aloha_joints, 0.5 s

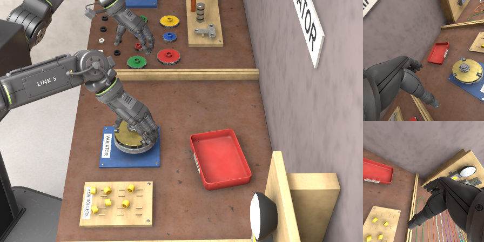R joints 136 27 -117 93 98 -67 62, 563 -85 317, 0 0 -100, 100 0 0, 81, tips 13 -10 103, 18 89 104, 3 90 105, -11 90 102, -24 88 86. L joints 161 68 -129 133 94 -77 60, 405 247 286, 0 0 -100, -100 0 0, 81, tips 13 10 103, 18 -89 104, 3 -90 105, -11 -90 102, -24 -88 86. Torso joints 634. Base. Camera 969 -902 1235, -24 67 -70, 94 35 1
[2.810, 1.192, -2.254, 2.316, 1.643, -1.339, 1.042, 1.00, 0.013, 0.010, 0.103, 0.018, -0.089, 0.104, 0.003, -0.090, 0.105, -0.011, -0.090, 0.102, -0.024, -0.088, 0.086, 2.381, 0.471, -2.040, 1.621, 1.708, -1.174, 1.088, 1.00, 0.013, -0.010, 0.103, 0.018, 0.089, 0.104, 0.003, 0.090, 0.105, -0.011, 0.090, 0.102, -0.024, 0.088, 0.086, 0.634, 0.000, 0.000, 0.000]

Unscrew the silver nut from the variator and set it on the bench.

[2.814, 1.187, -2.250, 2.321, 1.646, -1.341, 1.051, 1.00, 0.013, 0.010, 0.103, 0.018, -0.089, 0.104, 0.003, -0.090, 0.105, -0.011, -0.090, 0.102, -0.024, -0.088, 0.086, 2.385, 0.480, -2.041, 1.631, 1.707, -1.174, 1.089, 1.00, 0.013, -0.010, 0.103, 0.018, 0.089, 0.104, 0.003, 0.090, 0.105, -0.011, 0.090, 0.102, -0.024, 0.088, 0.086, 0.634, 0.027, 0.043, -0.041]
